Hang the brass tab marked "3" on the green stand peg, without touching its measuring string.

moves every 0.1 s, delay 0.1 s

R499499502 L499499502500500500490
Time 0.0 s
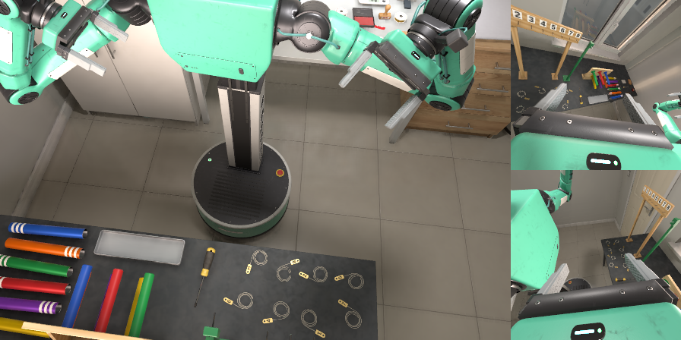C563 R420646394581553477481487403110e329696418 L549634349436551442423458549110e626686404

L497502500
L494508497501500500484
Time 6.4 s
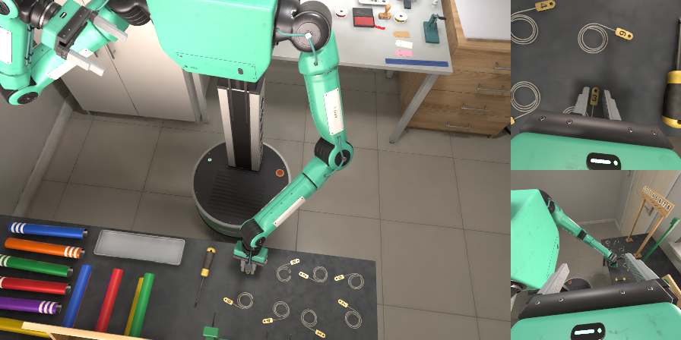C563 R420646394582553477481487403110e329696418 L491833313490592463404500528026e561749391

L501500501500500500500
hold
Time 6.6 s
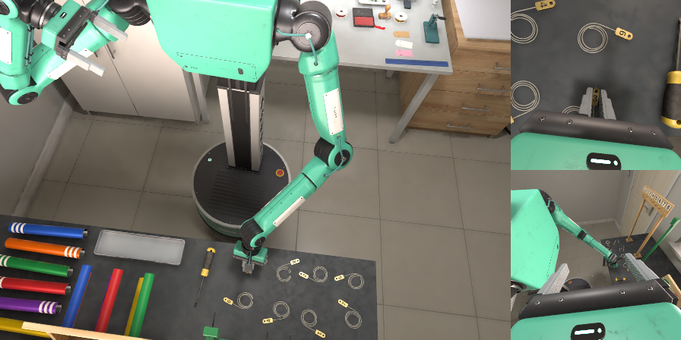C563 R420646394582553477481487403110e329696418 L491833313490592463404500527013e561749392

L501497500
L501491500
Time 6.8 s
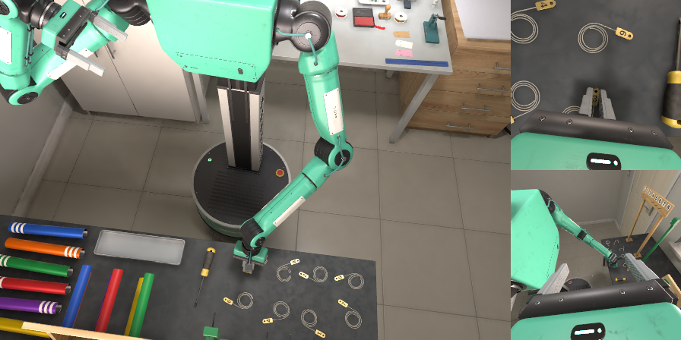C563 R420646394582553477481487403110e329696418 L491833313490592463404500527013e561749392

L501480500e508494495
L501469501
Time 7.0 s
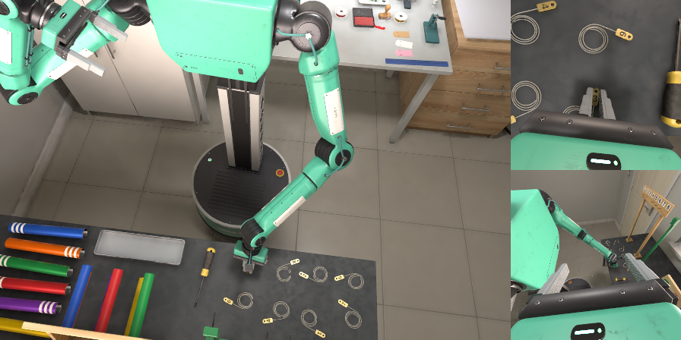C563 R420646394582553477481487403110e329696418 L492832313490592463404500527013e562748391

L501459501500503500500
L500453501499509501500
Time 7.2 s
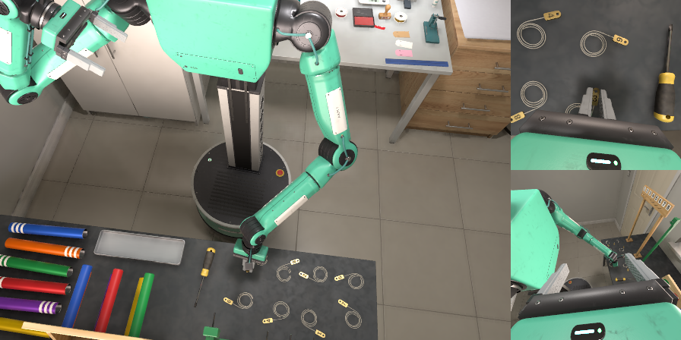C563 R420646394582553477481487403110e329696418 L492825313490592463404500527013e565747391

L500452500497513502500
L500454500495515502500
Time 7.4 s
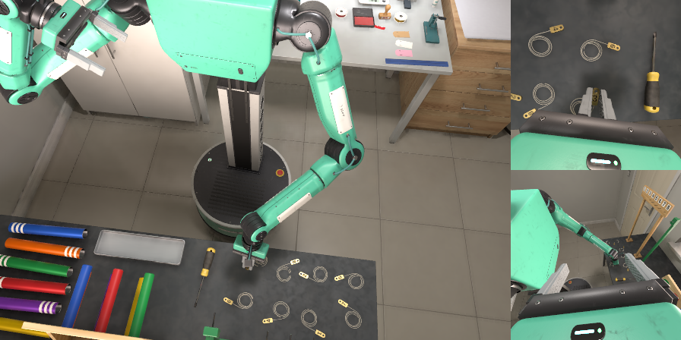C563 R420646394582553477481487403110e329696418 L491815313487592463406500533013e570744389

L500455500494516503500
L500456500493517505500
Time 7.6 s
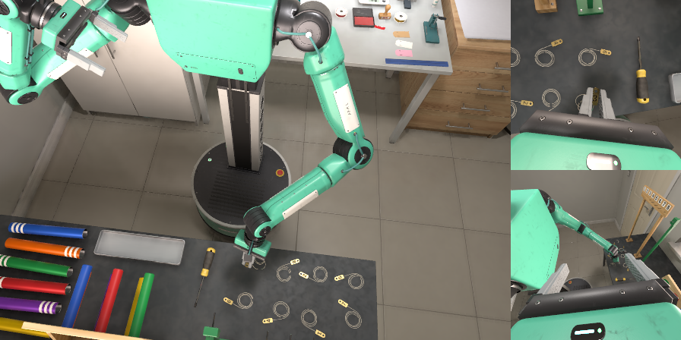C563 R420646394582553477481487403110e329696418 L491804313481590461410500544012e576740388

L500456500492516506500
L500457500492515507500
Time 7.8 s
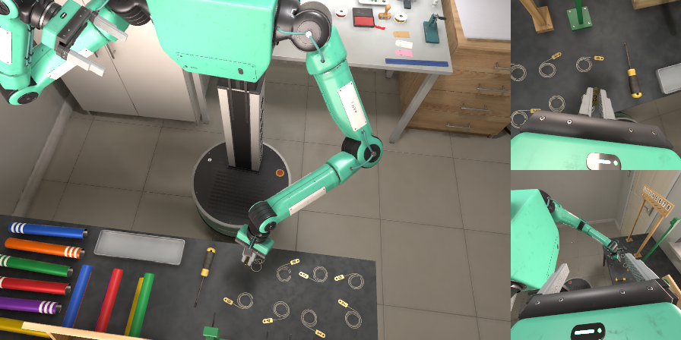C563 R420646394582553477481487403110e329696418 L491795313473587459416500555012e582736387

L500458499492515507500
L500458499492515508500
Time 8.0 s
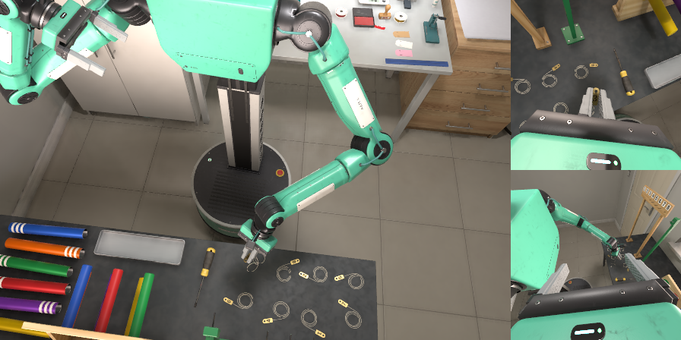C563 R420646394582553477481487403110e329696418 L491785313465583458423500564012e588732387

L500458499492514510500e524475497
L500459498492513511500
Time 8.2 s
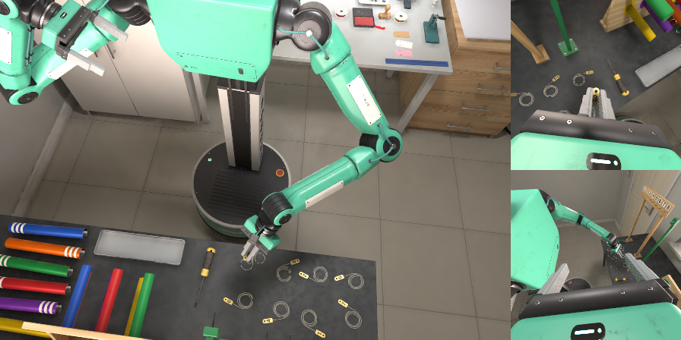C563 R420646394582553477481487403110e329696418 L491776313455578457431500573012e593727386

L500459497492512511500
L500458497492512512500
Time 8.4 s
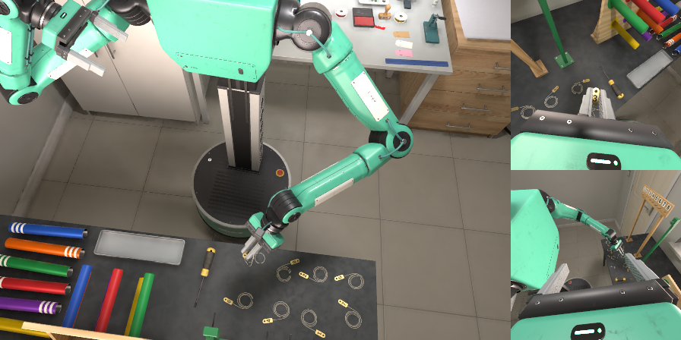C563 R420646394582553477481487403110e329696418 L491767312445572457439500579012e598721386

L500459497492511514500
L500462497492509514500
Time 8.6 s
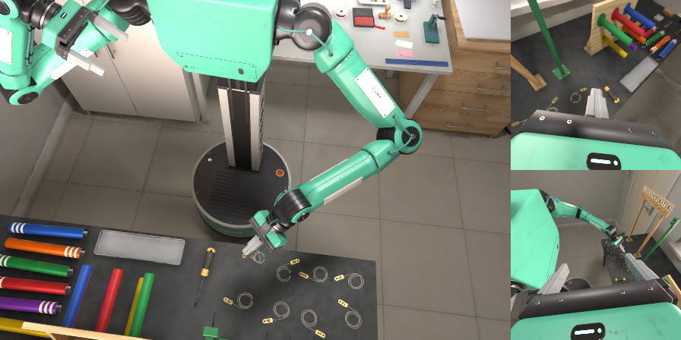C563 R420646394582553477481487403110e329696418 L491758311435564459446500584000e603716386

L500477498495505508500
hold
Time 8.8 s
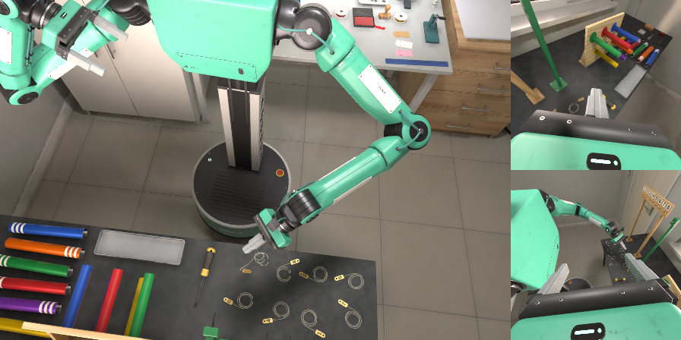C563 R420646394581553477481487403110e329696418 L491749310426554460452500588000e606712387

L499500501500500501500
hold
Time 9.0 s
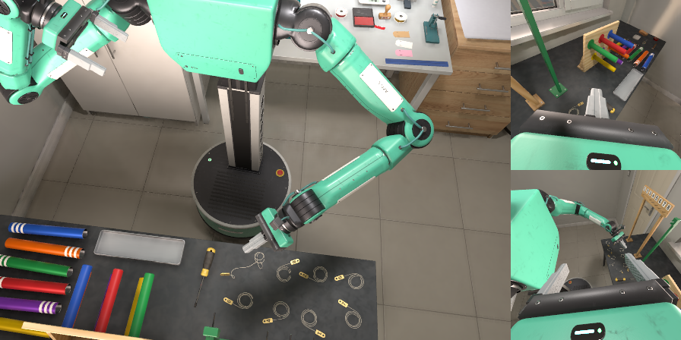C563 R420646394581553477481487403110e329696418 L491747310424552460453500589000e607711386

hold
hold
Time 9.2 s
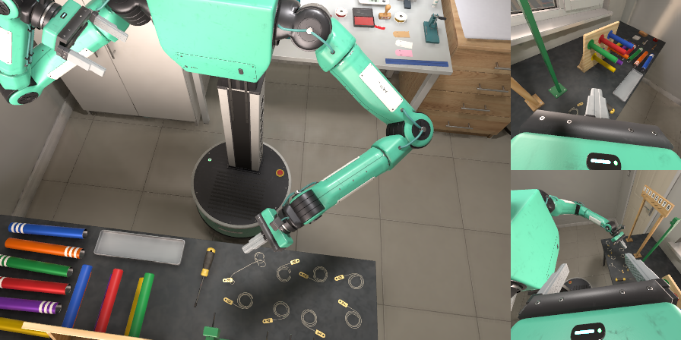C563 R420646394581553477481487403110e329696418 L491747310424551460453500588000e607711387

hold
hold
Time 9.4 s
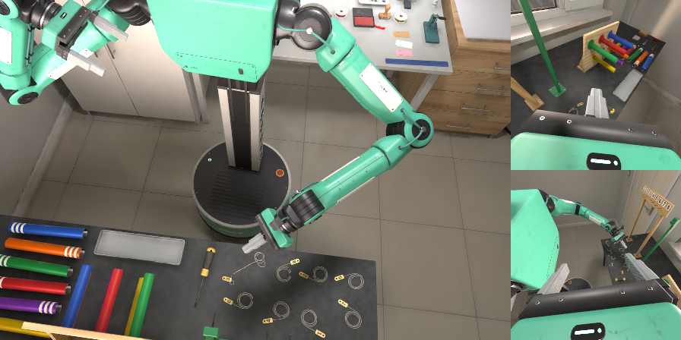C563 R420646394581553477481487403110e329696418 L491747310424551460453500588000e607711387

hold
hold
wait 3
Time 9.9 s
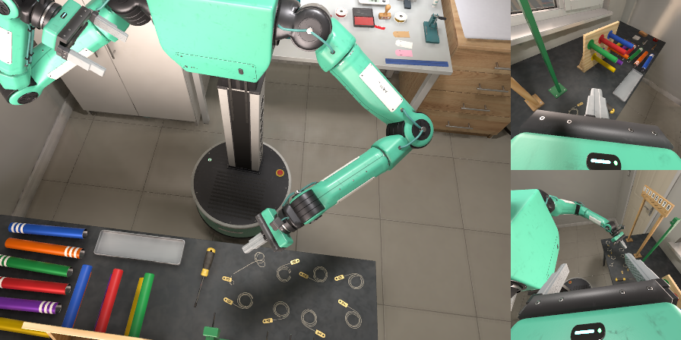C563 R420646394581553477481487403110e329696418 L491747310424551460453500588000e607711387

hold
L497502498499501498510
